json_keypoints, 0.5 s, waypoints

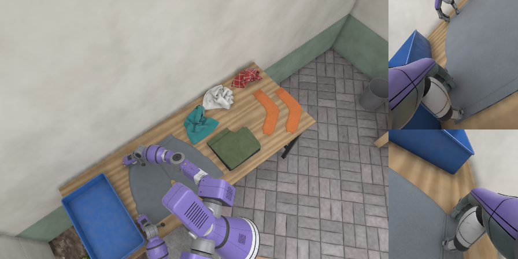R 684 -346 16, 4 -9 -100, 91 42 0, 44, tips 15 18 124, 21 76 125, 4 78 125, -12 75 122. L 467 15 16, 10 10 -99, -77 64 -1, 41, tips 15 -21 123, 21 -77 125, 4 -77 125, -12 -75 122. Base. Camera 10 185 1983, 14 -41 -90, -97 -23 -5
{"right": {"points": [679.0, -335.3, 135.6, 654.8, -359.4, 16.2, 713.1, -332.1, 16.2], "thumb": [15.4, 17.6, 124.2], "index": [20.8, 75.9, 125.2], "middle": [4.2, 77.8, 124.8], "ring": [-12.2, 75.2, 121.7]}, "left": {"points": [454.4, 2.2, 134.7, 443.3, 34.5, 15.7, 490.3, -4.9, 16.4], "thumb": [15.4, -20.8, 123.5], "index": [20.8, -76.9, 125.0], "middle": [4.3, -77.3, 124.8], "ring": [-12.2, -75.2, 121.6]}, "base": [0.0, 0.0, 0.000]}

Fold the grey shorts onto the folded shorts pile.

{"right": {"points": [675.5, -336.8, 131.5, 671.1, -352.2, 12.1, 689.2, -343.8, 12.1], "thumb": [17.0, 49.1, 117.3], "index": [20.6, 54.1, 121.4], "middle": [4.2, 62.3, 122.8], "ring": [-12.2, 63.5, 121.7]}, "left": {"points": [458.2, -0.3, 130.0, 461.8, 19.5, 11.3, 477.2, 6.7, 11.3], "thumb": [17.4, -49.7, 117.0], "index": [20.2, -53.2, 121.1], "middle": [4.3, -61.7, 122.1], "ring": [-12.1, -63.5, 121.6]}}
